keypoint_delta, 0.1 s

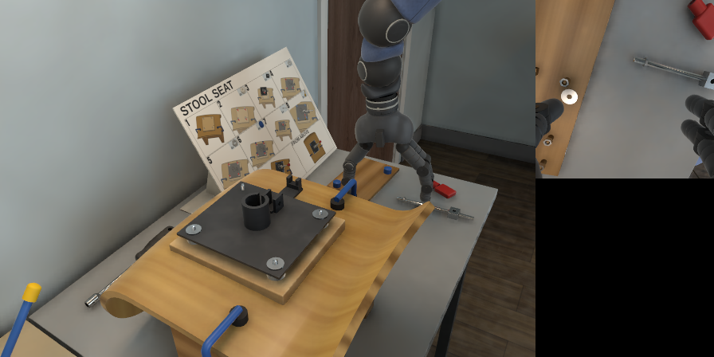R 216 557 806, 12 99 -5, 93 -13 -35, 134, tips 0 -79 177, 15 76 178, -15 77 178. Base. Camera 625, -4 54 84, 100 7 0

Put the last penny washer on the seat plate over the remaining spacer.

R498500500515498497483503505t500507500i500488500m500488500 B500500500
